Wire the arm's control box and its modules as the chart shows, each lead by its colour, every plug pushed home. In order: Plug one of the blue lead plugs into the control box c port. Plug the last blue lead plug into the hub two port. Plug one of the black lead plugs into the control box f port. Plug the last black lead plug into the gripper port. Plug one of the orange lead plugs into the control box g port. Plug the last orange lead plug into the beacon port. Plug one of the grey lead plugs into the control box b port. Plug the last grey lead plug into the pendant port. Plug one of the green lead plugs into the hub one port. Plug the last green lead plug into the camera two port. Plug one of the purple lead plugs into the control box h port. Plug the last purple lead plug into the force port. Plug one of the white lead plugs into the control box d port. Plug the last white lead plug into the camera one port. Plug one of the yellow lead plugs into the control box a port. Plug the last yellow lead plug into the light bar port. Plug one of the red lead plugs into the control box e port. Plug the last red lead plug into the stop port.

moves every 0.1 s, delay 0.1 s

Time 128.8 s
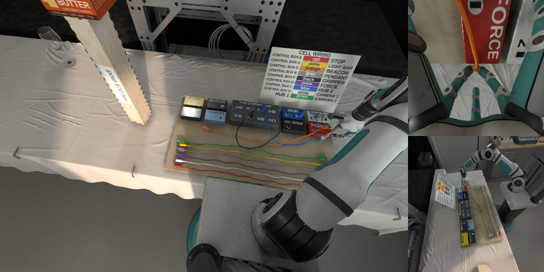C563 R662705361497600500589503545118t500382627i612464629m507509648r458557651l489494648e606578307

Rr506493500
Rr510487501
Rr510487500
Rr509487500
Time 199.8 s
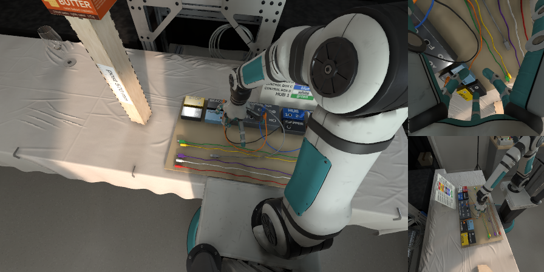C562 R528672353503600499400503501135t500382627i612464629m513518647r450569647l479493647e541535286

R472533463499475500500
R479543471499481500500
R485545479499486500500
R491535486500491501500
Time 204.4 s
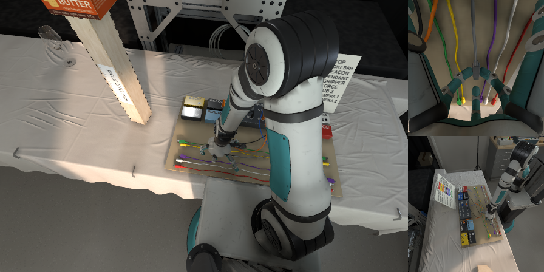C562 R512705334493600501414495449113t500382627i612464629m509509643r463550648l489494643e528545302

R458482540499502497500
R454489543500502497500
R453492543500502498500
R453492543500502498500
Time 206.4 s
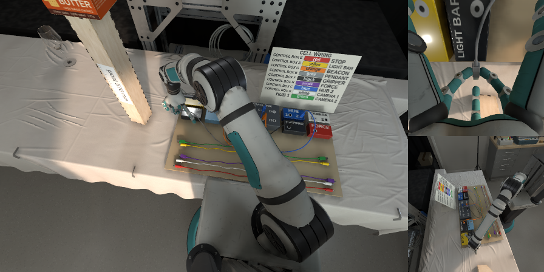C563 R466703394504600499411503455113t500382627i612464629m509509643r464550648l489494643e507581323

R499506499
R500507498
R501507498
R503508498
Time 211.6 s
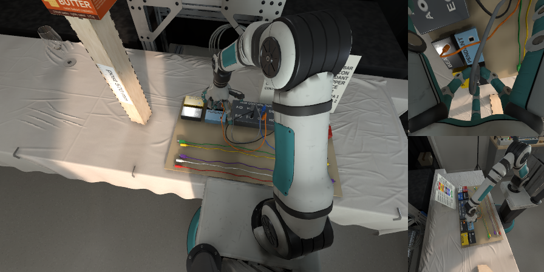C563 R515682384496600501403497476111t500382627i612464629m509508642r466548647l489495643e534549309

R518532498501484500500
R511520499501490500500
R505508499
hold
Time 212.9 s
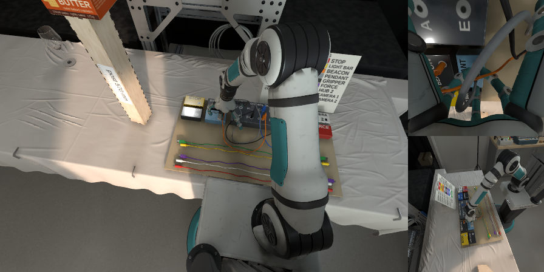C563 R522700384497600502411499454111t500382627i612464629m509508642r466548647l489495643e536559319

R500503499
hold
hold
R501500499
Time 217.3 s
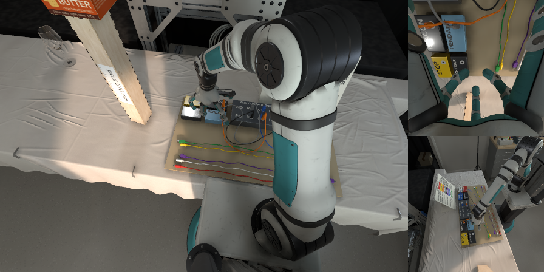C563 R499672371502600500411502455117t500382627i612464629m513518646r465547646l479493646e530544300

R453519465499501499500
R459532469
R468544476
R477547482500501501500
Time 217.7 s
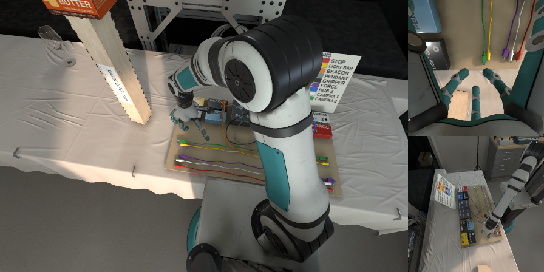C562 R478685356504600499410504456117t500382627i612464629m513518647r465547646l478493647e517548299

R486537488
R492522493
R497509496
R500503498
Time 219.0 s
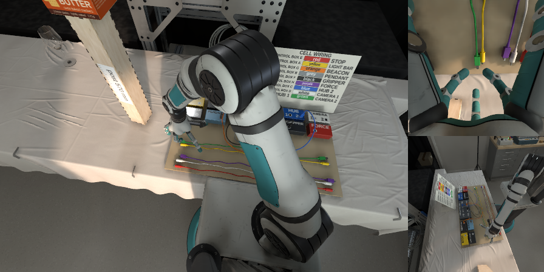C563 R474696353503600499410503457126t500382627i612464629m513518647r457559647l478493647e511554303

Rr497504500
hold
Rr497503500
Rr498503500
Rr498503500
R502499499r498503500
R510504500501502502500r498503500
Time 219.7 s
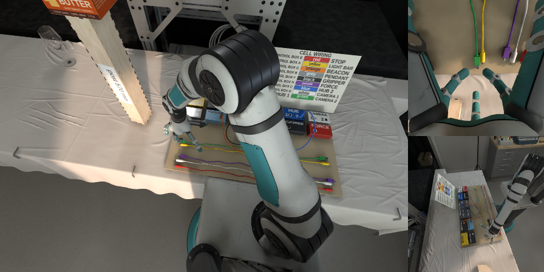C563 R474696353503600499410503457132t500382627i612464629m513518647r452567647l478493647e511554303

R519511500501504504500
R526516500501506506500
R528519501502506506500
R522523500502505505500
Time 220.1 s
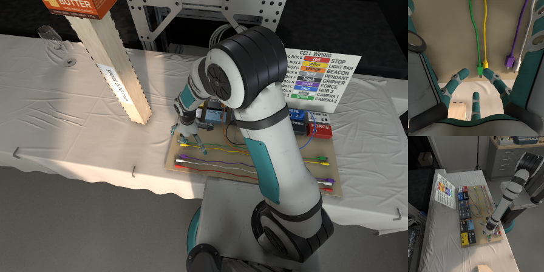C563 R482702353497600501407498463134t500382627i612464629m513518647r450569647l478493647e514554305

R513525499
R506519499500501501500
R502512499
R501505501
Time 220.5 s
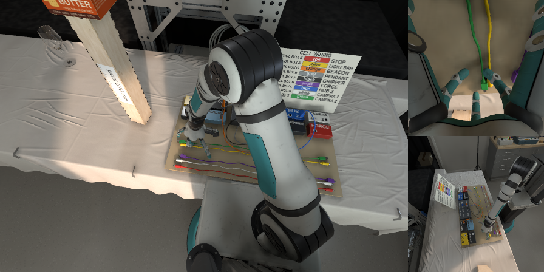C563 R486711354493600502406494466134t500382627i612464629m513518647r450569647l478493647e515558311

R501501503
R502499507m501500500
R502499510
R502499510
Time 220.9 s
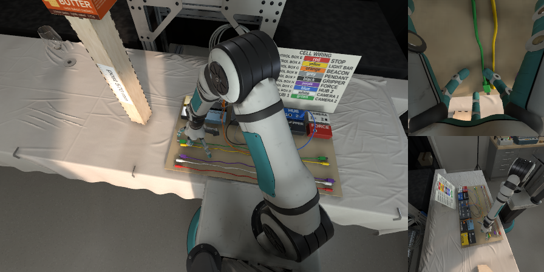C563 R487712356494600502406494466135t500382627i612464629m513518647r450569647l479493647e515560312

R499499508500499500500
R486498504500495500500
R473498501500492500500
R471499501501494500500
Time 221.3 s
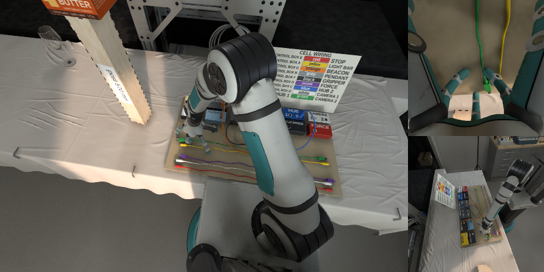C563 R483712359493600501408494462135t500382627i612464629m514518647r450569647l479493647e514561313

R479499501
R484499501
R485499501
R490500500
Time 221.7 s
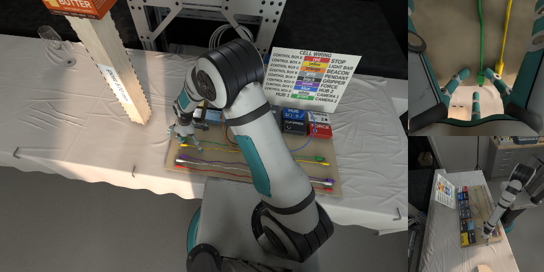C563 R474712360494600502409495459135t500382627i612464629m514518647r450569647l479493647e510564313

R497499500m499501500
hold
hold
hold
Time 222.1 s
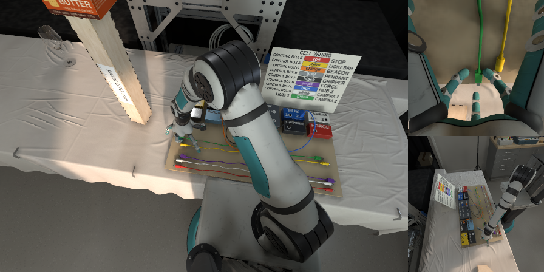C563 R472712360494600502409495459135t500382627i612464629m513518647r450569647l479493647e508564312

R501499499500499500500
R499499499500500500500
R495499499500501500500
R491499498500502500500
R490499498500502500500
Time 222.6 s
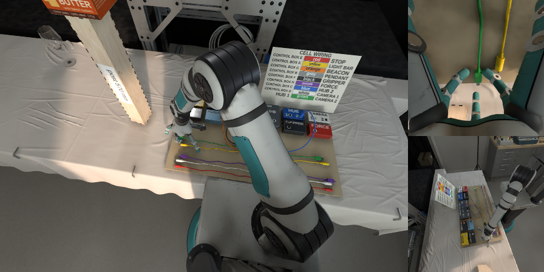C563 R470712360494600501409495459135t500382627i612464629m513518647r450569647l479493647e507565312

R492499499
R497499499
hold
hold
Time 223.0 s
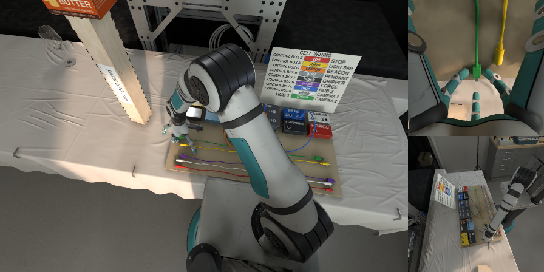C563 R468712360494600501408495461135t500382627i612464629m513518647r450569647l479493647e506565312

Rm496494500r505493502l498499500
Rm493489494r507491502l506502500
Rm500499499r506492502l512504495
Rm495493498r505493501l508502496
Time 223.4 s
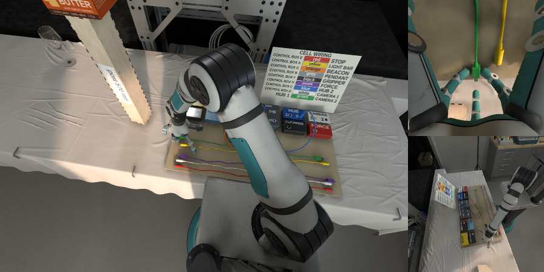C563 R468712360494600501408495461124t500382627i612464629m508512644r455562648l480494647e506565312

Rm493491494r504494500l506502500
Rl512504493
Rr503496499
Rm495496496r503496499l514506490
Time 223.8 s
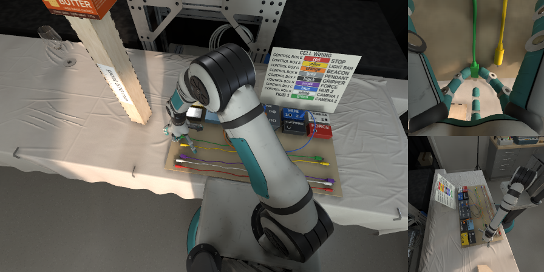C563 R468712360494600501408495461116t500382627i612464629m508508643r460556649l485494646e506565312

Rm493497496r503496499l512506492
Rm492496495r503496499l510506493
Rr503496499
hold
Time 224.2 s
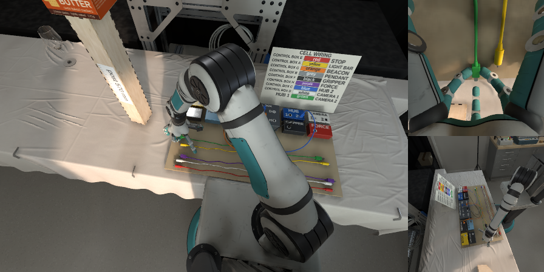C563 R468712360494600501408495461112t500382627i612464629m510509643r464549647l487495644e506565312

Rm494496499l506503499
Rm490491492l512505492
hold
hold
Rm491493493l512507492
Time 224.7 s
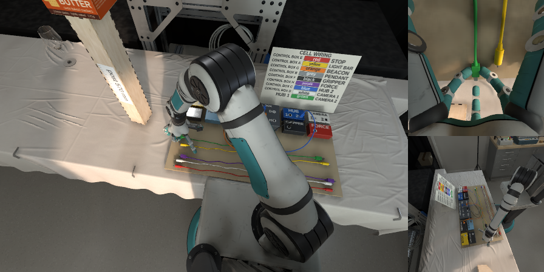C563 R468712360494600501408495461111t500382627i612464629m510508643r465549647l487494645e506565312

hold
hold
hold
hold
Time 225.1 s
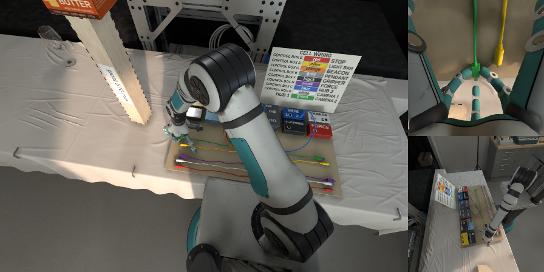C563 R468712360494600501408495461111t500382627i612464629m510508643r465549647l487494644e506565312

hold
R500485499
R498470498
R488456494
R478452493
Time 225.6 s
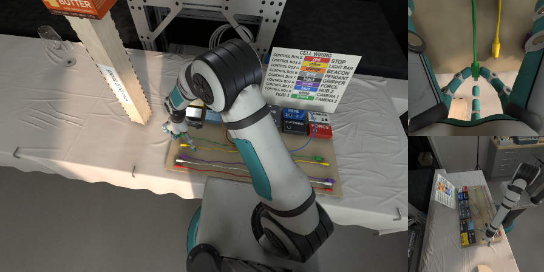C563 R467704359494600502408495461111t500382627i612464629m510508643r465549647l487494644e508562309

R480460514500499497500
R490474540499497495500
R501491557498496494500
R509503560498496495500
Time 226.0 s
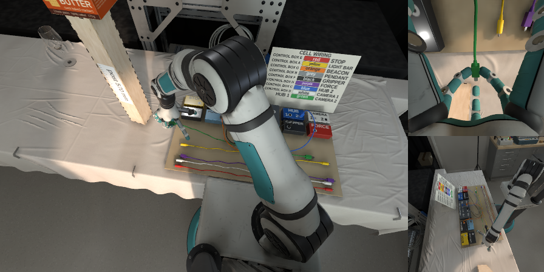C562 R460690370498600501409499458111t500382627i612464629m510508643r465549647l487494644e508558307

R512518553499497496500
R511527543
R508526528
R505517516
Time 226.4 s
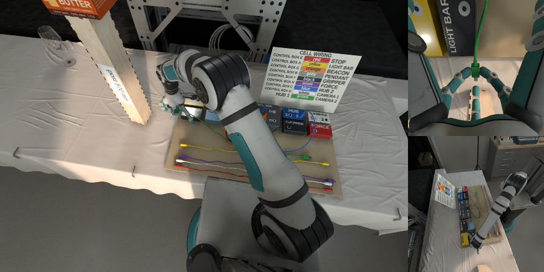C563 R465699391503600498411502455111t500382627i612464629m510508643r465549647l487494644e507578321

R502508506
R501502501501500500500
hold
R500498499501500500500
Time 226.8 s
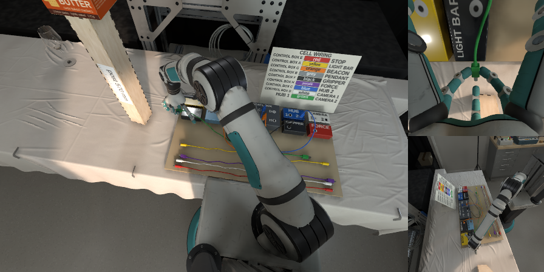C563 R465702393504600499411503455111t500382627i612464629m510508643r465549647l487494644e507580322

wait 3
R501499499
hold
hold
R501501498
R501504498
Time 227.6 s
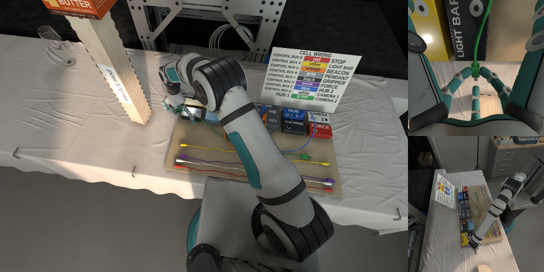C563 R465702393504600500411503455111t500382627i612464629m510508643r465549647l487494644e507580322

R501507499
R501507499
R501506499
R501507499
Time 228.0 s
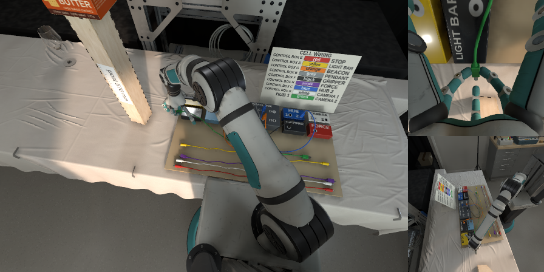C563 R465704393504600500411503455111t500382627i612464629m510508643r465549647l487494644e507581323

R503508499
R504506498
R506504498
R507502498
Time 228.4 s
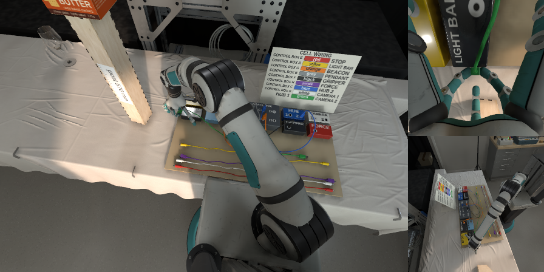C563 R466707393504600500411503455111t500382627i612464629m509509643r465549647l487494644e507583323

R505501498
hold
R499492494500505500500
R494482488500513501500
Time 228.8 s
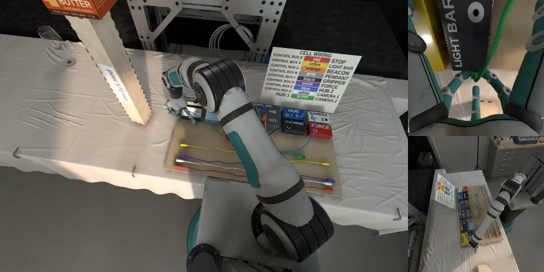C563 R467708393503600500410503456111t500382627i612464629m508510643r465549647l487495644e507582323

R493481482501527503500
R497490479502542504500
R501498478503549504500
R501499479504549504500
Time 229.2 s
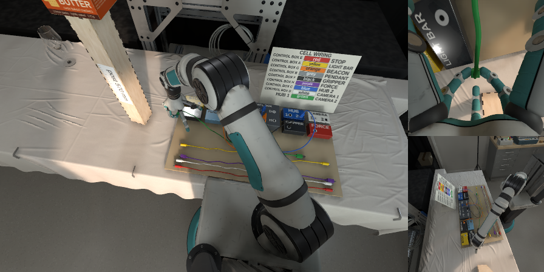C563 R465703386499600501400499502111t500382627i612464629m510509643r465549647l487494644e507573318

R503499482504548503500
R507500488502547502500
R511500494501545501500
R513500499501542500500
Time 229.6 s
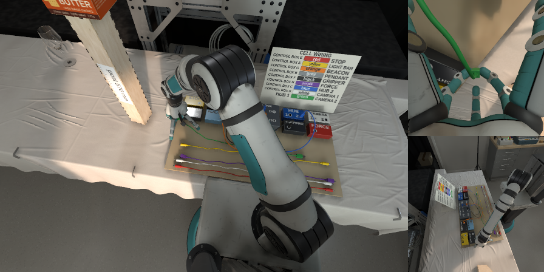C563 R466703380498600507420495559111t500382627i612464629m510509643r465549647l487494644e508568315

R512500501500532500500
R507500503500517500500
R503498505
R502495507499500500500
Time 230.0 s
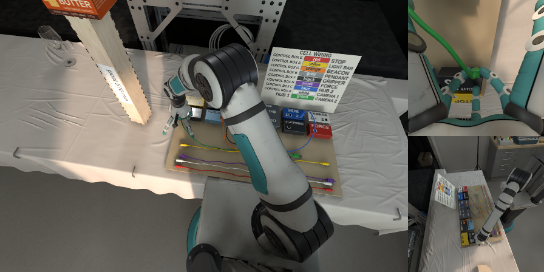C563 R470704381502600507455494589111t500382627i612464629m510509643r465549647l487494644e509568316

R502493508498500501500
R502493509
R502494509
R502495509
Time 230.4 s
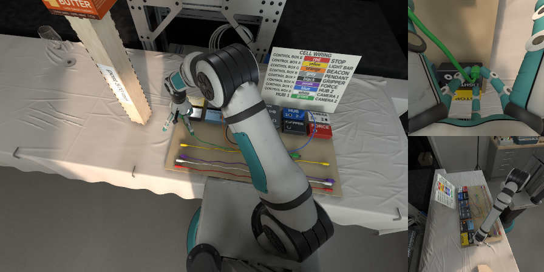C563 R471701384501600505455496589111t500382627i612464629m510508643r465549647l488493644e510569317

R502497507
R502498504
R501498500500500500500
R500497497
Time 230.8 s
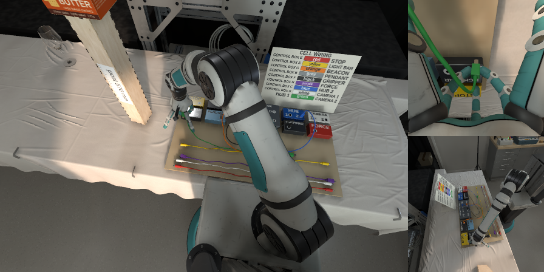C563 R471701387501600505455496589111t500382627i612464629m511508643r465549647l488492644e510570318

R500496495
hold
hold
hold
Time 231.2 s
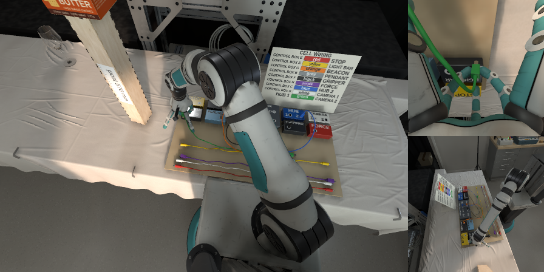C563 R471700386501600505455496589111t500382627i612464629m510508643r465549647l488493644e510569317

hold
R504479499
R509459499
R514445499
R520445499
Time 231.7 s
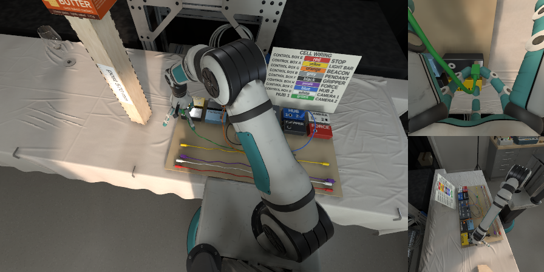C563 R473692386501600505455496589111t500382627i612464629m510508643r465549647l488493644e513564314

R534454500499500500500
R548468500
R558483500
R561493500498500500500
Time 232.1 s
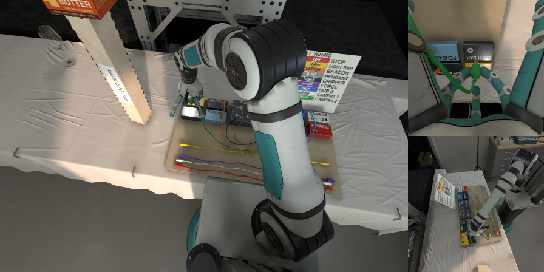C563 R489672386500600505455496589111t500382627i612464629m510508643r465549647l488493644e526550307

R563499500
R563499501
R563499500499500499500
R563498500
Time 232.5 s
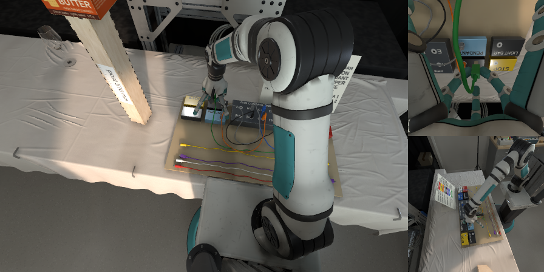C563 R512672386500600503455497589111t500382627i612464629m510508643r465549647l488493644e534547306

R563499500499500500500
R563499500499501500500
R563499500
R563499500499500499500
